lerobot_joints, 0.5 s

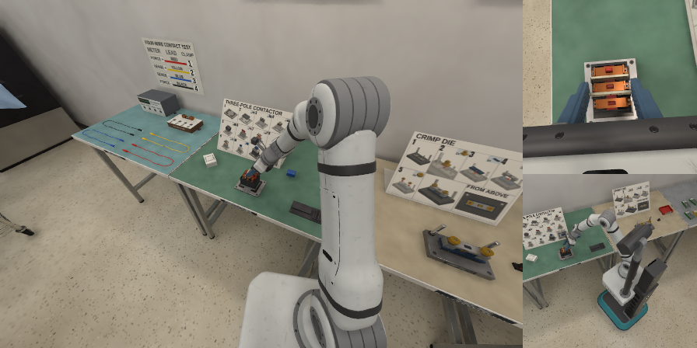R joints -20 29 112 64 32 73, 562 291 116, 18 57 -80, 96 -29 1, 50. Torso joints 504. Base. Head 9 46. Camera 3 162 687, 69 10 -72, 15 -99 0
{"j1.pos": -19.6, "j2.pos": 28.8, "j3.pos": 111.7, "j4.pos": 63.8, "j5.pos": 32.1, "j6.pos": 72.7, "grip.pos": 46, "t1.pos": 504.3, "forward.pos": 0.0, "left.pos": 0.0, "turn_left.pos": 0.0, "pan.pos": 8.6, "tilt.pos": 46.1}

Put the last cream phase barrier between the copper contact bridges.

{"j1.pos": -19.5, "j2.pos": 30.2, "j3.pos": 111.9, "j4.pos": 66.1, "j5.pos": 31.4, "j6.pos": 69.8, "grip.pos": 37, "t1.pos": 504.3, "forward.pos": 0.0, "left.pos": 0.0, "turn_left.pos": 0.0, "pan.pos": 8.6, "tilt.pos": 46.1}
